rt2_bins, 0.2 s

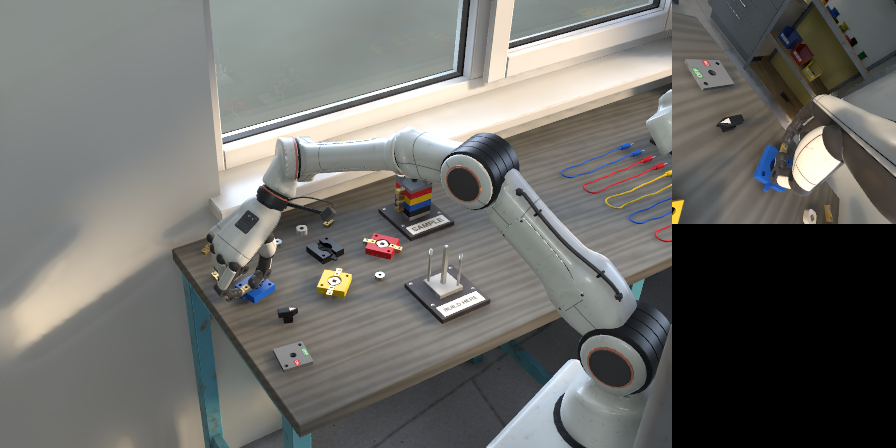R 760 178 19, 15 2 -99, 3 100 2, 10, tips 25 44 155, 25 86 157, 9 64 89, -15 61 79, -31 60 72. Base. Camera -245 1021 1128, 54 -60 -59, -74 -67 0

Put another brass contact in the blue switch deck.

0 127 128 128 128 144 129 255 128 128 128 128 128 128 128 128 128 128 128 128 128 128 128 128 128 128
